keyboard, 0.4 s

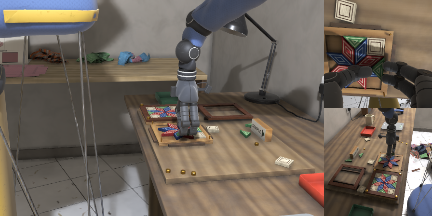R 85 444 1145, 0 100 0, 19 0 -98, 21, tips 0 -24 159, 15 20 160, -15 19 160. Camera 497, 1 30 95, 100 -3 0

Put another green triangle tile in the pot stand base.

> d1 f9 i1 q1 x15
